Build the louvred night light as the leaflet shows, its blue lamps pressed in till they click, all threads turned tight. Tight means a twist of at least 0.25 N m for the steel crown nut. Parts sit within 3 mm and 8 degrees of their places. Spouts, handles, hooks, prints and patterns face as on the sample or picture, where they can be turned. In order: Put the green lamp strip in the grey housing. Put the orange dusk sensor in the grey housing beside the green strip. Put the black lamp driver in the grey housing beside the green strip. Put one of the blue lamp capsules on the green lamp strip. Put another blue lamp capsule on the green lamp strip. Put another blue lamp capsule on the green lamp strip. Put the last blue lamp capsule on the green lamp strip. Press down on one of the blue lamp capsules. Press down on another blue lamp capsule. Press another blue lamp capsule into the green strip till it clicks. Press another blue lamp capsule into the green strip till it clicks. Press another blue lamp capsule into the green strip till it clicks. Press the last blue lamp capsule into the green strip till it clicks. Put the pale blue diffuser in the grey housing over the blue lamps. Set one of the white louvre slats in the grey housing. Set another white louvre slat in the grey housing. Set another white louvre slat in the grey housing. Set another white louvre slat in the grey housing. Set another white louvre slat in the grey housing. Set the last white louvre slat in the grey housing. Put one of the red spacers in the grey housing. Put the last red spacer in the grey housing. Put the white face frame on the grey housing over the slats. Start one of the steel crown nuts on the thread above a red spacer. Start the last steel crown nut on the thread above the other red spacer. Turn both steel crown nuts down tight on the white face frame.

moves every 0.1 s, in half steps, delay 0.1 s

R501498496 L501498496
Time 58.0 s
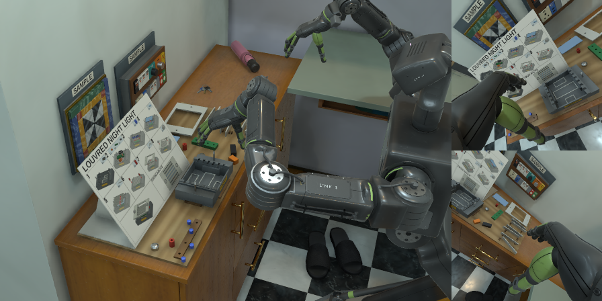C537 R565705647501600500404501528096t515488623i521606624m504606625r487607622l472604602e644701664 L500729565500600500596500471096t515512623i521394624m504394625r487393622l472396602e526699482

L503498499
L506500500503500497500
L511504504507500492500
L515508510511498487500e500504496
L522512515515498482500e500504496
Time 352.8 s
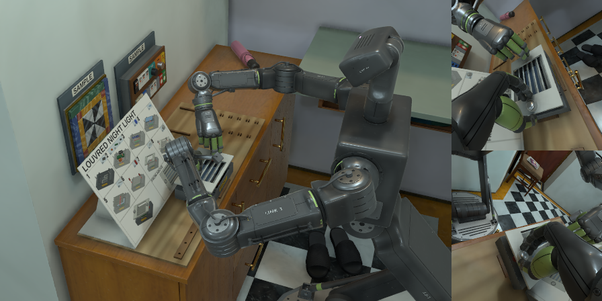C537 R493770608502600497531496405014t515533624i524563625m505561624r490543556l478542551e552725648 L479768568499600504500504400029t514476625i524432625m506432625r490460564l478461558e501728471

L504498500503436499500i500505500m500505500
L503500499503460499500t500495500i500506500m500505500
Lt500497499i500502499m500501499
Lt502485495i499506498m500506497r500500499l501499499
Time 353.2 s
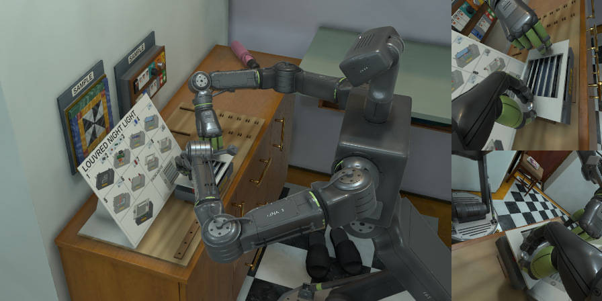C537 R493770608502600497531496405014t515533624i524563625m505561624r490543556l478542551e552725648 L479768568498600505530505405018t515471625i524437626m506437625r490460566l478461560e502727468

R501498498500502500500 Lt504471488i498513495m499512494r500500497l501499497
R503498499500512500500 L502500501t505462481i497519493m499517492
R503498499500526500500e520498520 Li497519492r500500497
R503498499500540500500 Lt506463482i497520492m499517492r500500497l500500498
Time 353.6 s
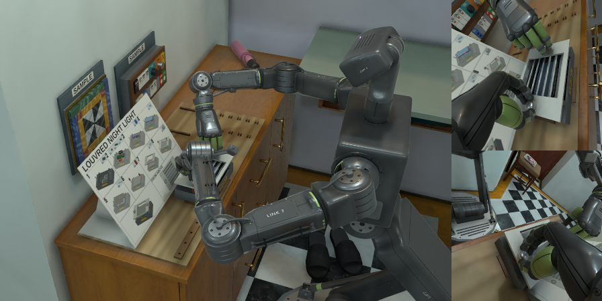C537 R493770608502600497526496403014t514533624i524563625m505561624r490543556l478542551e553725649 L479768568498600505530505405013t514467623i524439625m506438624r490460563l479460557e502727468

R503498499500552500500 L502500501l500500498
R503498497499558502500 Lt506472487i497512495m499516492r500500497l500499498
R503498497499560502500 Lt505475488m500513493r500500497l501499498
R503498497499560502500e548496533 Lt504480491i497508497m500511495l500499498
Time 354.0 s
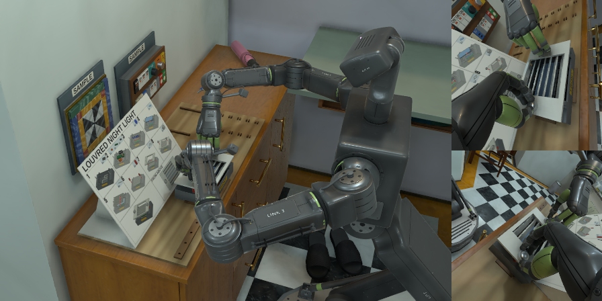C537 R493770608500600497488497401014t512532624i524562624m505561624r490543556l478542551e561725656 L479767568498600505530505405005t514461622i524443624m505439624r490460560l479460555e502727468

R501498496500560500500t509526490 Lt504483493i498507497m500509495r500499497l500499498
R501496496500558500500 Lt503486495i498506498m500508496l500500498
R501498496497558501500t511525490i498489496m500489495 Lt503488496i498505499m500507497l500499498
R501498496499560502500i498490496 Lt503489496m500506497r499499499
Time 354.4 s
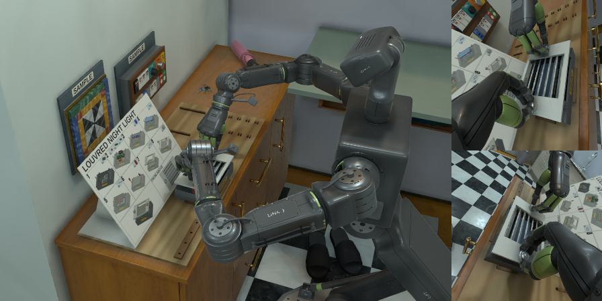C537 R494770607498600498448497415014t510532624i524560624m505562624r490543556l478542551e571724662 L479767568498600505530505405005t513461622i523442624m505439625r490459557l479459552e502727468

R501496496500560500500t512524491m500490496 Lt503489496i499504498
R501496496500550500500t513524491e514484509 Lt503490497r499498499
R499496497500538500500t515524491i498491497m500489495 Lt503491497i499503499m501505498
R499496497500524500500 Lt504487495i499505498m500507497
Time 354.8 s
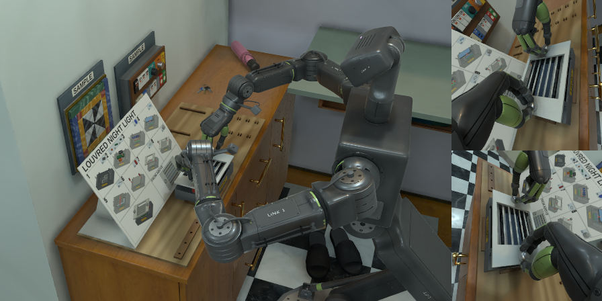C537 R494770607497600498420496440014t511532624i523559624m506563625r490543556l478542551e576722665 L479767568498600505530505405006t513462622i523442624m505440624r490457556l478458551e502727468

Rt510526490i498493497m500487494 Lt504484494i499507498m500508496
Lt504483493m500509495
Lt504482492i499507497
Rt507521492i499495498m499489495 Lt504483493m500509496
R497498503t503508498i500498500m500496499 Lt504484494m500508496
R496498505t500499500i500501500m500501500 Li499506498
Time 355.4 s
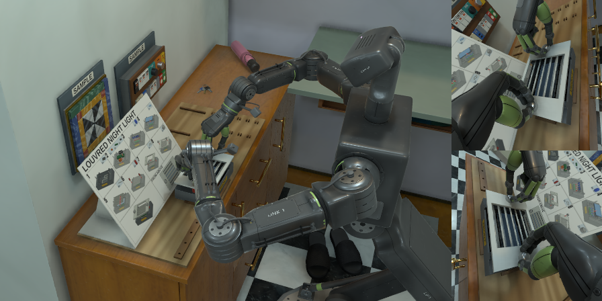C537 R494770606497600498416496446014t514531624i523558623m507563625r490543556l478542551e576721665 L479767568498600505530505405006t514462622i523442624m506440624r489457556l478458551e502727468

Rt500497500i500503500m500503500
R499498504502498501500t500496500i500505500m500505500 Lt503485494
R500498504502480501500t501495500i500508501m500506500r500499502l500499501 Lt503486495m500507496
R501498503501456498500i500509501m500503500r500498506l501498505 Lt503487495i499505498
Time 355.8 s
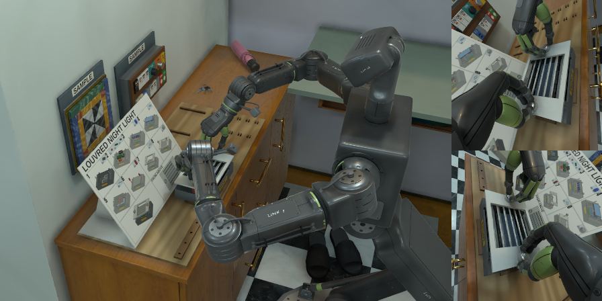C537 R494769607497600498416496446021t514528624i523562624m507566625r490543556l478542551e576721665 L479767568498600505530505405006t514462622i524442624m506439624r489457556l478458551e502727468

R500498500501436498500t501498500i501505501r500499505l500498504
R500496500500422500500r500499503l501498506
R500496500500412500500r500498503 Lt503485494i498506498m500508496
R500498500500404500500r500498504l501499504 Lt503484494i498507498m499509496
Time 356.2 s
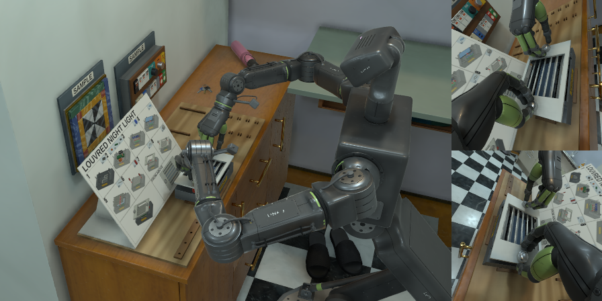C537 R494769607499600497446497416030t515524624i524569625m507569625r490541561l478540556e572723663 L479767568498600505530505405006t514462622i524442624m506439624r489457556l478458551e502727468

R500498500500398500500t500505500i500496500m500496500r500500504l500500502 Lt503483494
R500500500500394500500 Lt504483493
R501500498500402500500i500496500m500496500e418488429 Lt504484493
R501500498500422500500t500501500m500499500 Lt504485495i499506498m500508497
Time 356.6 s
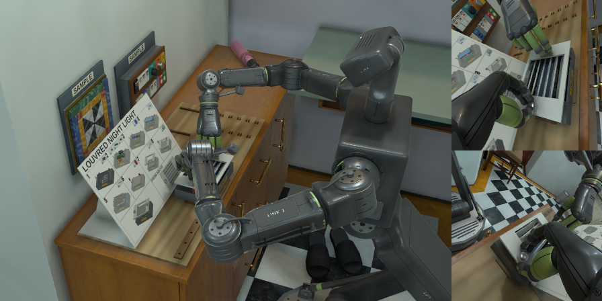C537 R493769608501600496516496401024t515528624i524566625m507566625r491540565l479539559e556725652 L479767568498600505530505405006t513462622i523442624m505440624r489457556l478458551e502727468

R500500500502458501500t501508498i499497499m499497499l500500499 Lt503487495i499505498m500507497
R502500501502512501500t502522493i498491497m499491496r499500497l500501498
R502500501502560501500t504534485i498485494m499484493l501500497e546506547 Lt503489496i499504498m500506497
R504500501500596500500t505537482i498483494m499485493r500500497l501501497
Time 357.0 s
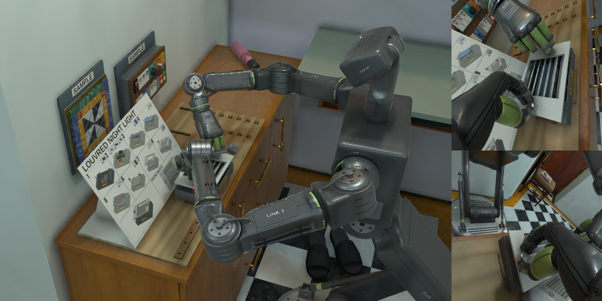C537 R493769607502600497544496410017t515531624i523563624m506562624r490540565l478539559e549723645 L479767568498600505530505405006t514462622i523442624m505440624r489457556l478458551e502727468

R504498500500612500500i497482494r500500497 Lt503488496
R503498499500612500500t510533485i497485495l501501498e589494565 Lt504486495i499506498m500507497
R503496499499606502500t514528488i497488496m501486494r500500497l500500498 Lt504484494m500508496
R501496498499594502500t517520493i498491497m501491497l500500498 Lt504483493i499507498
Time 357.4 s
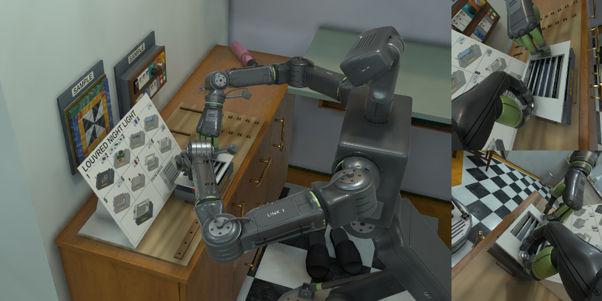C537 R494770608500600497472497404009t505536621i524560624m504561623r490540561l479540555e566724659 L479767568498600505530505405006t513462622i523442624m505440624r489457556l478458551e502727468

R501498498499584502500t513512497i498495498m501494498r500501497l500500498
R503504499498580499500t511502500i498499499m500498499l500501498 Lt504484494
R506508496499580497500t509496502i499502500m500502500r500501498l500501498e513506505
R507506494499580497500t509494503i500502501m500504501r500501498 Lt504485495i499506498
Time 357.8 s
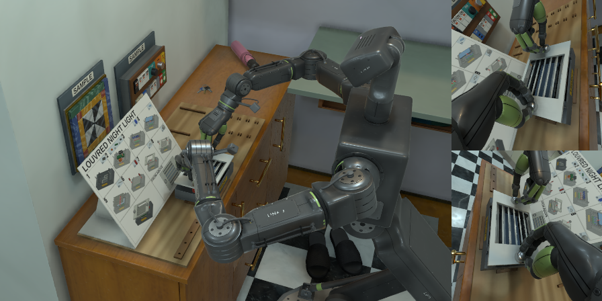C537 R493769608496600498420496440001t506542620i524559624m506558623r490541558l479540553e576720665 L479767568498600505530505405006t514462622i523442624m505440624r489457556l478458551e502727468

R507506492499582497500t510494504i500499501m500501501r500501499 Lt503487495i499505498m500507497
R507506492501590498500t509495504m500499501r500501501l500500501 Lt503488495i499504498m500506497
R505506491501600498500m500499500 Lt503490497i499503499m501505498
R504508491499610497500t509494503m500499500 Lt503489496
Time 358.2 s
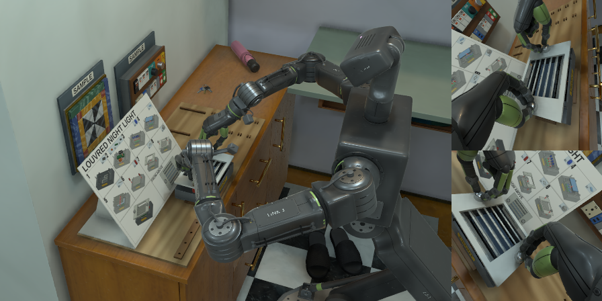C537 R493769608496600501400496497002t506543620i523561625m506560624r490542557l478541552e573723663 L479767568498600505530505405006t513462622i523443624m505440624r489457556l478458551e502727468

R502508490499616497500t509493503r500500501l501500501e405524428 Lt504485494i499506498m500507496
R502506488501604498500t508491504i500501500m500501501r500499502l501500501
R503504486503582499500t507485505i500505501m500505501l500500502e428504435 Lt504484494
R504504484501552498500t506480505i500508501m500509501r500497504l501498504e452492456 Lt504483493m500508496
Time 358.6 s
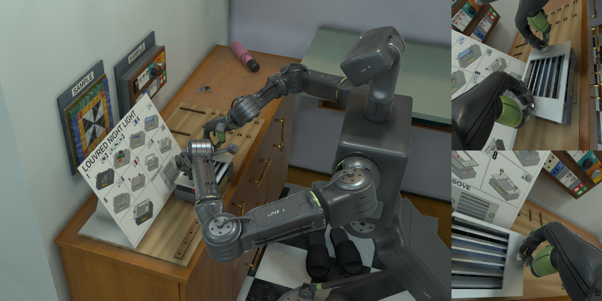C537 R493769609497600503427495569000t505547619i523560625m506559624r490542559l479541553e557728652 L479767568498600505530505405006t514462622i523443624m506440624r489457556l478458551e502727468

Rt506478505i500508500r500497504l500499503 Li499506497
Rt509477505m500505500
Rt513483503r500500502l500500502
Rt506494501 Lt504481492i499508497m500510495
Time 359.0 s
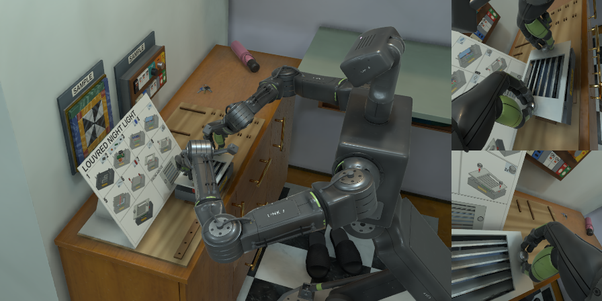C537 R494769607498600504444495583026t510527623i523568625m506568625r490539563l479540557e551727646 L479767568498600505530505405006t514462622i523442624m506439624r489457556l478458551e502727468

Rt503500500r500501501 Lt504480492i498509497
R502498501500494500500t500503500r500501501l500500501e502490505
R500498500500472500500t499504500e516472525 Lt504481492
R501498503500444500500r500501501 Lt504483493i499508497m499510496
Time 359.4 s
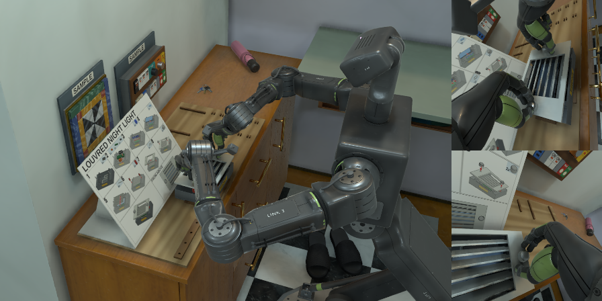C537 R494769607498600504443496582032t517522624i523569625m506569625r491539565l479540558e551726647 L479767568498600505530506405006t514461622i523442624m506439624r489457556l478458551e502727468

R503496503500416500500l500499501 Lt503484493i499507497m499509496
R503496503500398500500 Lt503485494m500508496
R503496503500392500500t499500500 Lt503486495i499506498m500507497
R504498501500394500500
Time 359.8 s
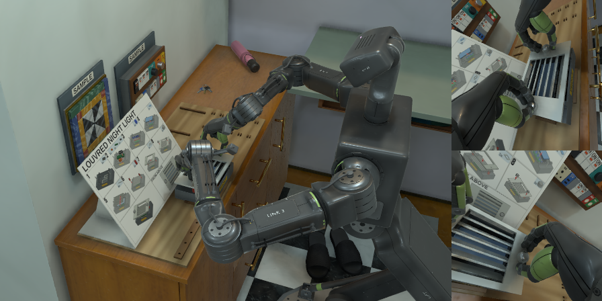C537 R494769607497600503408496540029t516525624i523569625m506569625r491540566l479539560e563721658 L479767568498600505530506405005t514461622i524442624m506440624r489457556l478458551e502727468

R502498501500402500500 Lt503487495
R499496502497412501500 Li499505498
R499496502497418501500 Lt503488495
R499498502499422502500
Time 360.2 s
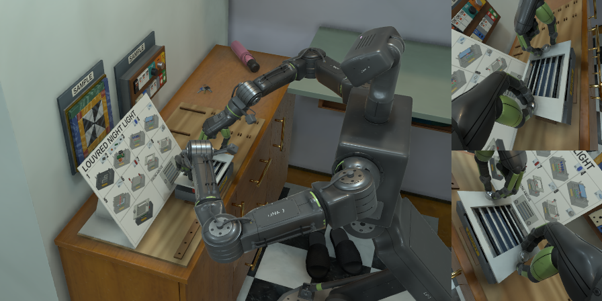C537 R494769607497600500405498469029t515525624i523569625m506569625r491540566l478539560e575719665 L479767568498600505530505405006t514462622i524442624m506439624r489457556l478458551e502727468

R499498502500424500500 Lt503487495
R500498500500422500500 Lt503484494i498507498m500508496
R501498498498416499500 Lt503482493m500509496
R501498498498410499500
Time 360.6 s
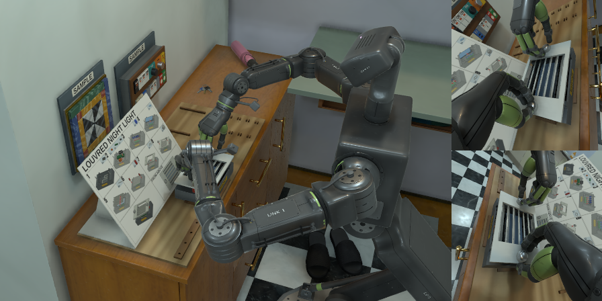C537 R494769607498600498436497423029t515525624i523569625m506569625r491540566l478539560e573719664 L479767568498600505530505405006t514462622i524442624m506440624r489457556l478458551e502727468

R501498498500400500500
R501498498499398502500t500505500i500494500m500496500 Lt503484493m500508496
R501498498500412500500i500491500 Lt503486495i499506498
R500500500500434500500i500496500m500496500 Lt503487495i499505498m500507497
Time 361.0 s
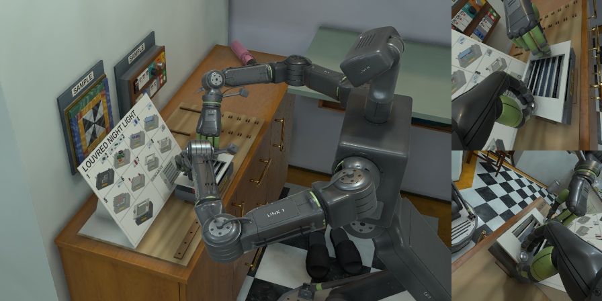C537 R493769607501600496509496401025t515527624i523566625m506567625r491540566l478539560e556723652 L479767568498600505530505405006t514462622i523442624m506440624r489457556l478458551e502727468

R500500500500464500500t500499500i500496500m500495500 Lm500506497
R502502501502488501500t500501500i501500500m501500500 Lt503489496i499504498
Rt501517495i499492498m500494497r499500499l501501498
R502500501t503532487i498485494m499488493r500500497 L502508501498504499500t503488495i499505498
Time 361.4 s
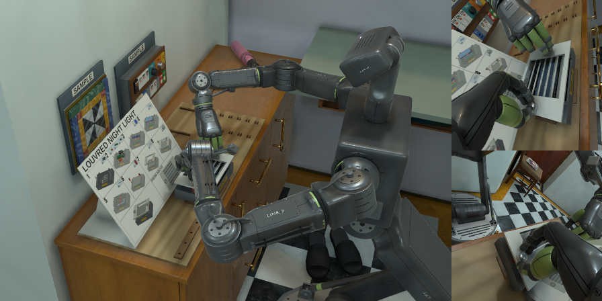C537 R493769607502600496532496405020t515527624i524562625m506563625r491540566l478539560e552723648 L479767568498600505530505405006t514462622i523442624m506440624r489457556l478458551e502727468

Rt505539481i497480492m499483492l501500497 L502508501498514499500t503486495i499506498m500508497
Rt506536482m499485493r500500497l500500497 L502508501498526499500t503483493i498508498m500509496
Rt506537482i496479491m499485493r500500497 L503508499500540500500t503479491i498509497m500510495
Rt506536482i495480492l500500498 L503508499500550500500
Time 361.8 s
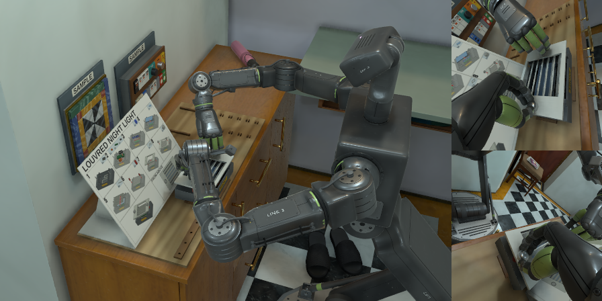C537 R493770608502600497531496405013t514532623i526561625m506561623r490540563l479539557e552723649 L479767568498600505521505402005t515462622i523442624m506440624r489457556l478458551e501727469

Rt506533485i495483493m500486494r500500497l501501498 L503508499498556499500t502481492m500509496
Rt506529487i495486494m501488495l501501498 L504508501498556499500t500483493i499509497m500508496
Rt505525490i495488495m501490496r500501497l500501498 L504510501501556498500t499485494i499508497m500506497
Rt505522492i496489496m500492497l500500498 L506510500501558498500t497487495i499507497m500504497
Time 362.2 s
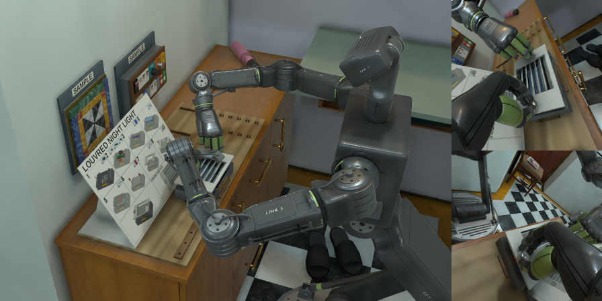C537 R493770608502600497531496405013t514532623i526560625m506561624r490540559l479540554e552723649 L478767568500600505484505401006t520462622i523440624m506442624r489457556l478458551e500727474

Rt504519493i497490496m500493497r499501498l500501498 L506510500498558499500t496489496i499506498m500503498e493498553
Rt504518494i498490497e498494499 L506508500498558499500t496490496i500506498m500501499e493492557
Rt504517494i497489496r499501499l500501499 L506508500500558500500t496487495i500507498m500502499
Rt504520493i497488496 L506508500500556500500t497484493i499509497m500503498
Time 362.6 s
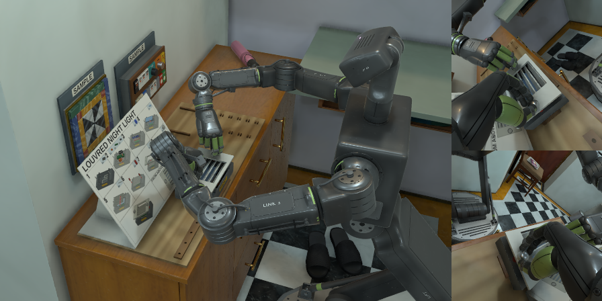C537 R493770608502600497532496405014t514532624i525561625m506561624r490541557l479541552e552722649 L478767568502600504447505415004t521462622i523440624m505444622r489457556l478458551e499727484

Rt505523492i497486495m499491496r500501499 L506508500498546499500t497481492i499510496m500504498
Rt505526490i497485495m499490496r500501499 L506508500498534499500
Rt505527489i497485494m499489495 L504508500500520500500i499511496
Lt497482492i499510496
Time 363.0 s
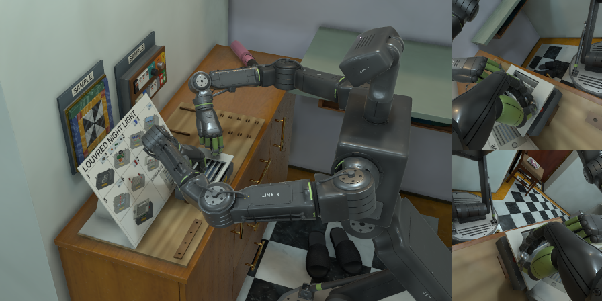C537 R493770608502600497532496405014t514532624i524561625m506561624r490542556l478542551e552722649 L478767568503600503422504438002t521461622i523440624m505448620r489457556l478458551e499725495

Rt506526490m500490496 Lt497485494i499509497m500498501
Lt497487495i499508498m500497502
Lt496489496i499507498
Rt506525491i497487495m500491496 L506510500500500500500t496495498i499503499m501494503r500501502l500501501
Rt506524491 L509510499500492500500t495507501i500496500m501487504r500501503l501502505
Rt506523492i496488496m500492497 L507510498500472500500t494514502i500492501m501483505r500502509l501502506
